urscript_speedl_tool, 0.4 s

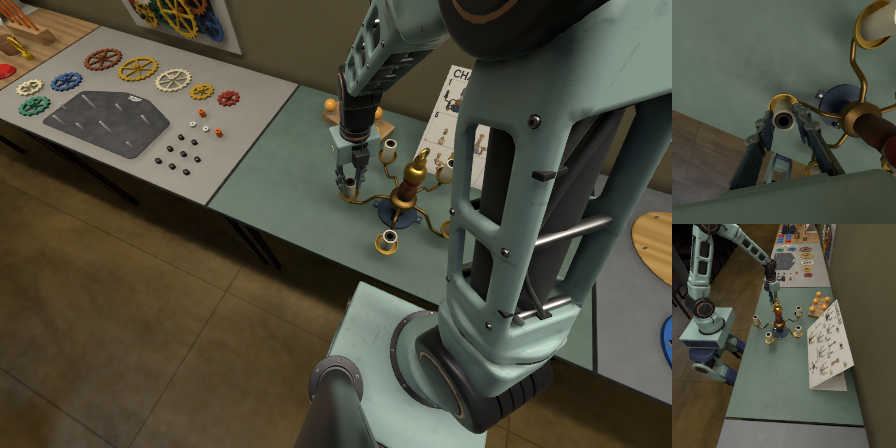R 38 552 390, -1 100 0, 94 1 33, 33. Base. Camera 683, 0 90 44, 100 0 0

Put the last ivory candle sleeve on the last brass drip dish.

speedl(in_tool([0.000, 0.000, 0.005, 0.00, 0.00, 0.00]), a=5)
rq_move(151)
set_base([0.000, 0.000, 0.000])
